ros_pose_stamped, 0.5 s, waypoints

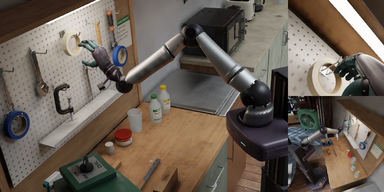R 653 -447 611, 61 -79 0, 0 0 100, 65, tips 15 7 124, 21 87 125, 4 88 125, -13 87 122, -28 89 109. Camera 785 1158 1213, -21 -86 -47, -96 28 -9
pose: {position: {x: 0.6532, y: -0.4468, z: 0.6108}, orientation: {x: 0.670, y: 0.228, z: 0.228, w: 0.669}}
gripper: {position: 0.0654}
thumb: {thumb_x: 0.0151, thumb_y: 0.0071, thumb_z: 0.1240}
index: {index_x: 0.0207, index_y: 0.0875, index_z: 0.1251}
middle: {middle_x: 0.0040, middle_y: 0.0876, middle_z: 0.1253}
ring: {ring_x: -0.0125, ring_y: 0.0871, ring_z: 0.1219}
little: {little_x: -0.0275, little_y: 0.0889, little_z: 0.1093}

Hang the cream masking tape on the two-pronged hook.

pose: {position: {x: 0.5833, y: -0.3772, z: 0.5979}, orientation: {x: 0.670, y: 0.228, z: 0.227, w: 0.669}}
gripper: {position: 0.0696}
thumb: {thumb_x: 0.0152, thumb_y: 0.0046, thumb_z: 0.1238}
index: {index_x: 0.0206, index_y: 0.0895, index_z: 0.1250}
middle: {middle_x: 0.0040, middle_y: 0.0898, middle_z: 0.1251}
ring: {ring_x: -0.0125, ring_y: 0.0902, ring_z: 0.1213}
little: {little_x: -0.0275, little_y: 0.0919, little_z: 0.1083}
